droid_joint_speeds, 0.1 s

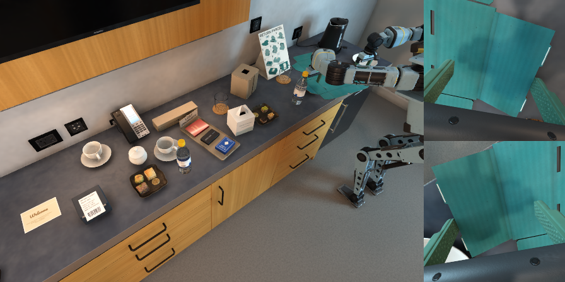R joints 102 27 -90 93 76 -82 74, 509 -104 42, 0 2 -100, 13 99 2, 102. L joints 107 48 -96 86 85 -74 32, 554 304 45, 0 -4 -100, 12 99 -4, 103. Torso joints 397. Base. Camera -323 1529 1082, 56 -32 -76, -49 -87 0

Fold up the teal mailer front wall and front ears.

[0.08, -0.13, 0.07, -0.06, 0.07, -0.11, 0.05, 0.09, 0.08, -0.04, 0.05, 0.11, 0.02, -0.12, 0.15, 0.09, -0.001, 0.000, 0.000, 0.00]
